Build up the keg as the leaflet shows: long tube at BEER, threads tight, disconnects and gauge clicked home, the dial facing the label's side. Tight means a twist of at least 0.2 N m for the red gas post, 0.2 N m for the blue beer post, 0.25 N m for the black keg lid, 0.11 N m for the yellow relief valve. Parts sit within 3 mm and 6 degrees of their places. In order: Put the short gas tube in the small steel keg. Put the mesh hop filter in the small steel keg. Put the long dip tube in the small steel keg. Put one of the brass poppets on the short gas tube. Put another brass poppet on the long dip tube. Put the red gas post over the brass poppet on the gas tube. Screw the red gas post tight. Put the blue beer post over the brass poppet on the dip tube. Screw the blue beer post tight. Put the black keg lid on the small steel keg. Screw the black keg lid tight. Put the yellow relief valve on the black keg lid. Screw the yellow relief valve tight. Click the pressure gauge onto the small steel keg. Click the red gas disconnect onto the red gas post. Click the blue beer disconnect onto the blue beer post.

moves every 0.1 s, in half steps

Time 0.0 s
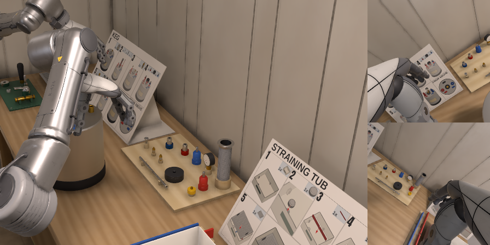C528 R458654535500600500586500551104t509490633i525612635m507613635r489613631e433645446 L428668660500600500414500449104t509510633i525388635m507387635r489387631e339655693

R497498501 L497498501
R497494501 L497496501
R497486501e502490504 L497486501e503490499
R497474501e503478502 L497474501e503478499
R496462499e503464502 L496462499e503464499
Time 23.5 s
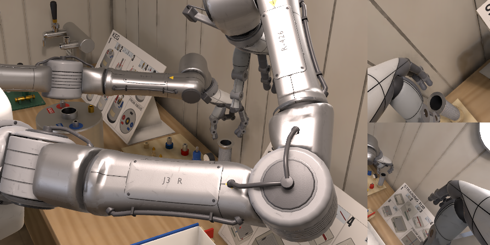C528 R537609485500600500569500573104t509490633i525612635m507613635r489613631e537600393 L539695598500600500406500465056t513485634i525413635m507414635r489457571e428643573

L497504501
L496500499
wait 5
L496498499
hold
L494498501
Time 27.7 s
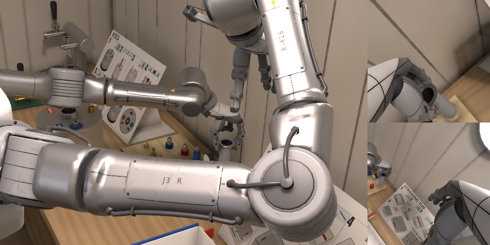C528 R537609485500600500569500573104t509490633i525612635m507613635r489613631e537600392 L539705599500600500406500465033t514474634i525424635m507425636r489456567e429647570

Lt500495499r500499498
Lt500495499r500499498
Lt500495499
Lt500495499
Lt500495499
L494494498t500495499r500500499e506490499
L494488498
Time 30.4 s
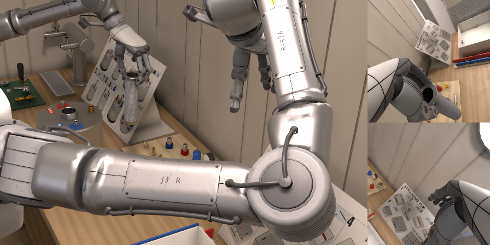C528 R537609485500600500569500573104t509490633i525612635m507613635r489613631e537600392 L468656608501600501414500552032t515474634i525425635m507426636r489454562e367627603

L396456515499536502500e443468503
L395458514498536503500
L395460514498536503500
L395464514498536503500
L397470513499534502500
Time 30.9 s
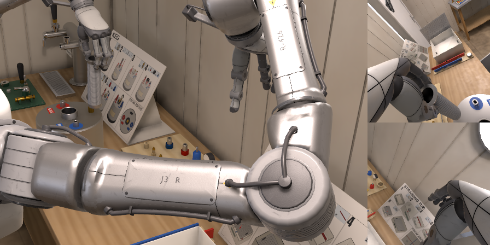C528 R537609485500600500569500573104t509490633i525612635m507613635r489613631e537600392 L441646612501600501435500576032t515474634i525425635m507426636r489454562e351619603

L403480512499530502500
L414492510498526503500
L430504508498522503500
L451516505499518502500t500494499m500505498
L471520504499514502500t500494499
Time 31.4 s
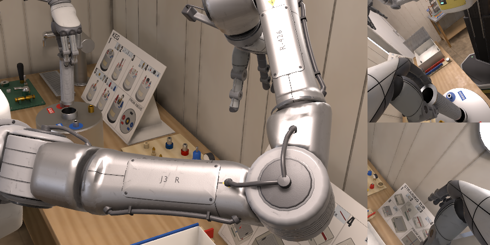C528 R537609485500600500569500573104t509490633i525612635m507613635r489613631e537600392 L424646614501600501451500587032t515474634i525425635m507426635r489454562e340618601

L484522502499510502500t500494499
L496518499t500494499
L498510499t500494499
L497504498t500494499
Lt500494499
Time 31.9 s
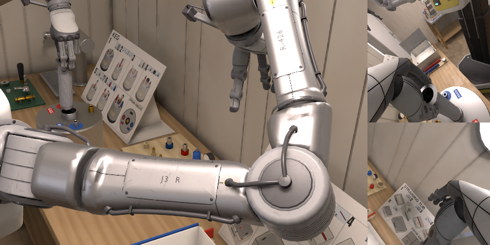C528 R537609485500600500569500573104t509490633i525612635m507613635r489613631e537600392 L422650615500600500454500589032t515474634i525425635m507426635r489454562e339620601

Lt500494499
L499498497t500494499
Lt500494499
Lt500494499
Lt500494499
Lt499494499
L499498497t499494499
Lt499494499
Lt499494499
L499498497t499494499
Lt499494499
Lt499494499
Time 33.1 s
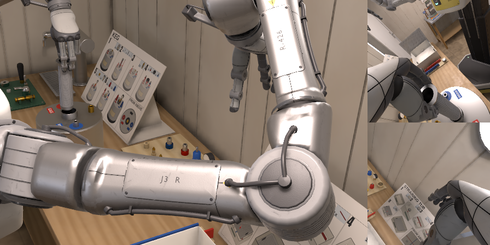C528 R537609485500600500569500573104t509490633i525612635m507613635r489613631e537600392 L422650614500600500454500589032t515474634i525425635m507426635r489454562e339620601

L497500501498502496500t499494499
L498500503496502495500t499494499
L498502503496500495500t499494499
Lt499494499
L498504499498500499500t499494499
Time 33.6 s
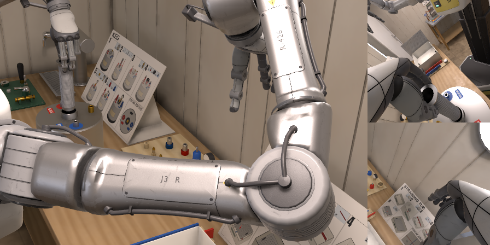C528 R537609485500600500569500573104t509490633i525612635m507613635r489613631e537600392 L422651615503600498455504589032t515474634i525425635m507426635r489454562e339621600

L498506499t499494499i500503499
L498508499t499494499
L498506499t499494499
L498508496t499494499i500503500
L498512496t499494499
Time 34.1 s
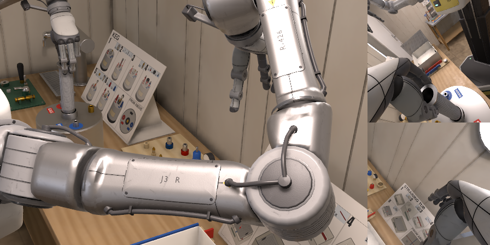C528 R537609485500600500569500573104t509490633i525612635m507613635r489613631e537600392 L423653615503600497455504589032t515474634i526425635m507426635r489454562e339622600

L498518499t499494499e498502499
L498522499t499494499e498504499
L498528499t499494499e503514499
L498534496t499494499
L498536499t499494499
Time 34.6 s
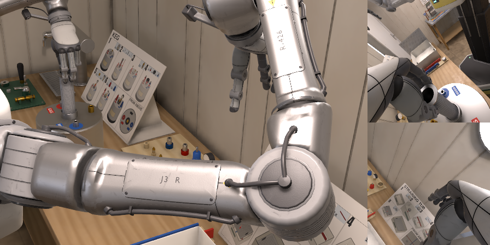C528 R537609485500600500569500573104t509490633i525612635m507613635r489613631e537600392 L423660615503600497455504589032t515474634i526426635m507426635r489454562e338624600

L498536499t499494499
L499534497t499494499
L499534497t500494499
L498536496t500494499
L497536498t500494499
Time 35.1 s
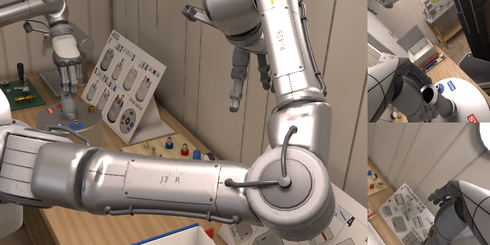C528 R537609485500600500569500573104t509490633i525612635m507613635r489613631e537600392 L423670615503600497455504589032t515474634i526426635m507426635r489454562e338629599

L498536499t500494499
L498534499t500494499
L499534497t500494499
L499534497t500494499
L498528499
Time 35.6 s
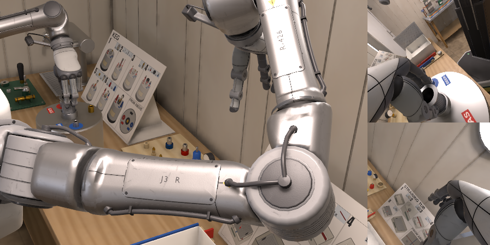C528 R537609485500600500569500573104t509490633i525612635m507613635r489613631e537600392 L423680615503600497455504589032t515474634i526426635m507426635r489454562e338634598

L498520499
L497512498
L497508498
hold
L499500497
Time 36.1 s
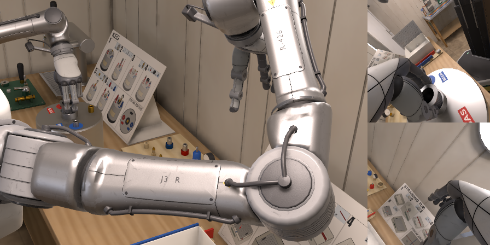C528 R537609485500600500569500573104t509490633i525612635m507613635r489613631e537600392 L422683615503600497455504589032t515474634i526426635m507426635r489454562e338636598

hold
hold
Lt500496499i499502499m500503499
Lt500499500i500501500m500501500
Lt500501500i500499500m500499500
hold
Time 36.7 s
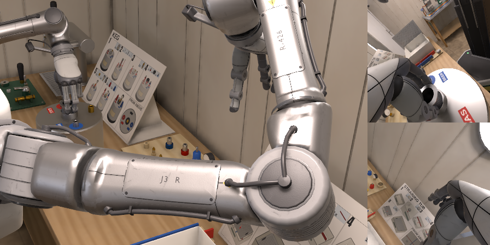C528 R537609485500600500569500573104t509490633i525612635m507613635r489613631e537600392 L422683615503600497455504589034t514475634i526425635m507425635r489454562e338636598

Lt500501500i500499500m500499500
Lt500501500i500499500m500499500
L498498499t500503500i500497500m500497500
Lt499507500i500493500m500493500r500501503
Lt498510500i500490500m500490500r500502505
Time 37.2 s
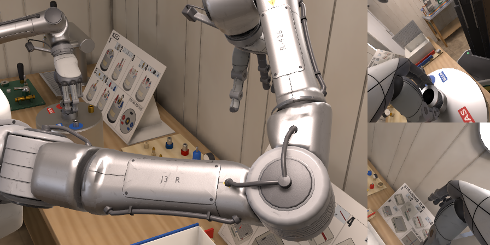C528 R537609485500600500569500573104t509490633i525612635m507613635r489613631e537600392 L422683615503600497455504589042t514479634i526421635m507421635r489454563e338636598

Lt499507500r500502507
Lm500495500
Lt500500499r500501504
Lt500499500
hold
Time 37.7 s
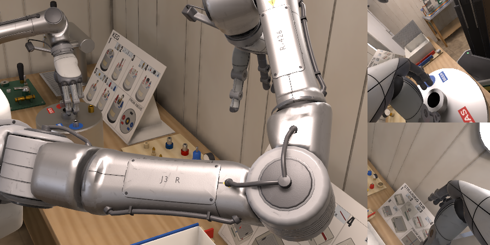C528 R537609485500600500569500573104t509490633i525612635m507613635r489613631e537600392 L422683615503600497455504589056t513485634i526413635m507413636r489457571e338636598

hold
Li500501500m500501500
L498494499t501496500i500504500m500504500
L498488499t501493500i500507500m500508500
L499478497t502490500i500510500m500510500
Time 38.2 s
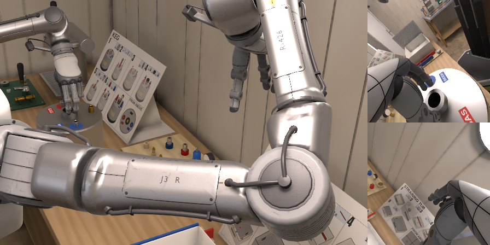C528 R537609485500600500569500573104t509490633i525612635m507613635r489613631e537600392 L422683615503600497455504589051t513483634i526416636m507415636r489457571e338635598

L502472497500498500500t502489500i500511500m500511500e504480505
L519468496502486501500t502490500i500511500m500511500e508482506
L542470495502474501500t501491500i500506500m500506500
L572490490503460502500t500497500i500506500m500506500
L593512487505448503500t500497500
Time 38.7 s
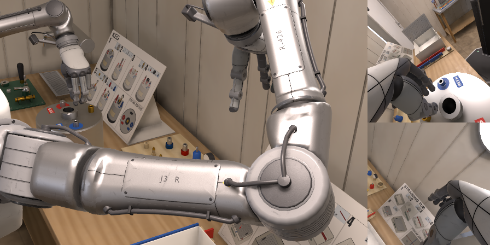C528 R537609485500600500569500573104t509490633i525612635m507613635r489613631e537600392 L431677614502600499440502580021t516468634i526430636m507431636r489457571e340633599

L604526485505442503500t500498499i499503499m500503499
L605534486505442503500t501489497i499506498m499506497r500499498
L605538486505442503500t500499500i499500500m499500500r500500501
L603540487505442503500t500497500i500502500m500502500r500500499
L598546486505442503500t500494498i500503499m500503499r500500497
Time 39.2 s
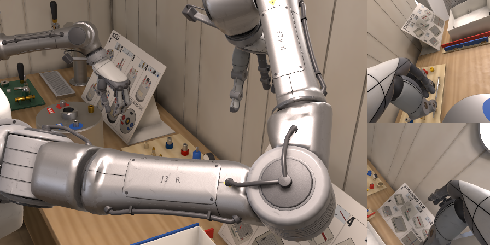C528 R537609485500600500569500573104t509490633i525612635m507613635r489613631e537600392 L458686612495600501409495540013t516463633i525435635m506435635r489457571e354640600

L597554488503442502500t500503501i501498501m500498501r500500501
L590566488503442502500r500500502
L582576490503440502500i500496501
L568584492502442504500i500499500
L555590493502444504500
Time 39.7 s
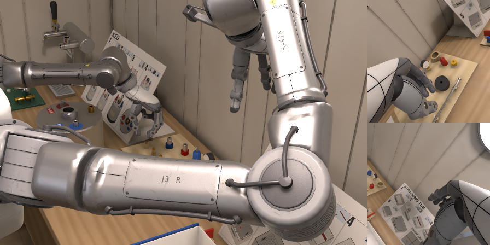C528 R537609485500600500569500573104t509490633i525612635m507613635r489613631e537600392 L480704609490599498401490489017t516466634i526433635m506433636r489457571e373653595

L537590496502448504500
L522582496502454504500
L509564497502466501500
L503548499502476501500
L497532501502486501500
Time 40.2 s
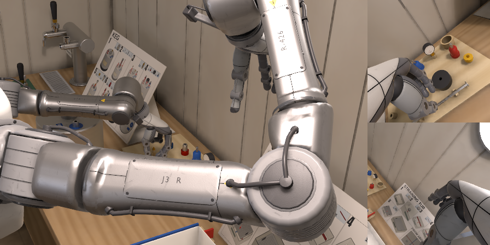C528 R537609485500600500569500573104t509490633i525612635m507613635r489613631e537600392 L487722609488599493412486455017t516466634i526433635m506433636r489457571e382666586

L496522499502492501500
L498510499
L498502499
hold
hold
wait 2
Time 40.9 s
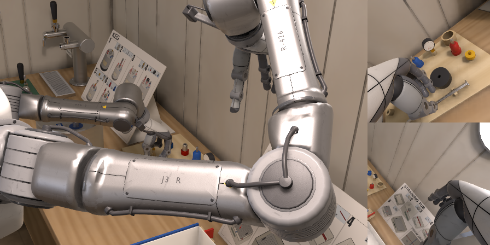C528 R537609485500600500569500573104t509490633i525612635m507613635r489613631e537600392 L487725609488599494414486452017t516466634i526433635m506433636r489457571e383668585

hold
L496498502
hold
hold
hold
Le502482511
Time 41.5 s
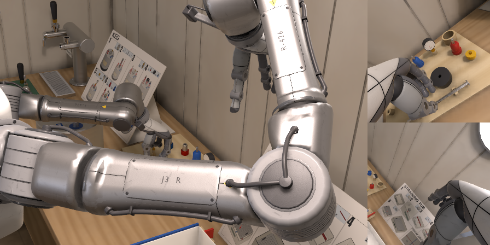C528 R537609485500600500569500573104t509490633i525612635m507613635r489613631e537600392 L486725609488599494414486452017t516466634i526433635m506433636r489457571e383668585

L498498499e502458526
Le504442534
Le507438533
L497498501498500499500e507438529
Le512436525
